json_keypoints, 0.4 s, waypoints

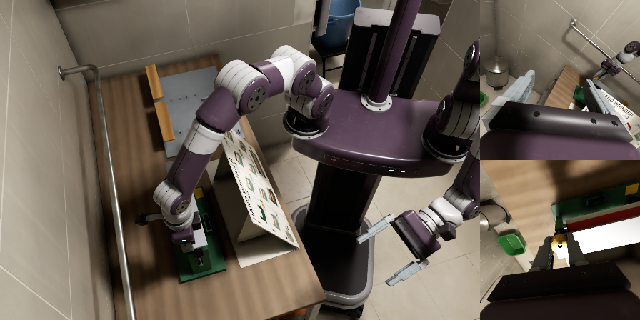R 442 -434 218, -2 -1 -100, -89 -45 2, 29. L 446 15 344, 63 -71 -32, -63 -70 34, 94. Base. Camera 849 -165 1170, -58 -16 -80, -23 97 -3
{"right": {"points": [443.6, -433.4, 337.9, 463.7, -423.1, 217.5, 419.7, -445.1, 218.3]}, "left": {"points": [371.4, 100.3, 382.5, 410.8, -25.1, 363.0, 482.1, 55.1, 324.6]}, "base": [0.0, 0.0, 0.000]}

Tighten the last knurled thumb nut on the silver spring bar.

{"right": {"points": [444.9, -433.8, 338.6, 462.6, -441.4, 218.2, 422.0, -426.9, 219.0]}, "left": {"points": [371.4, 100.4, 382.4, 410.8, -25.0, 363.1, 482.1, 55.2, 324.6]}}
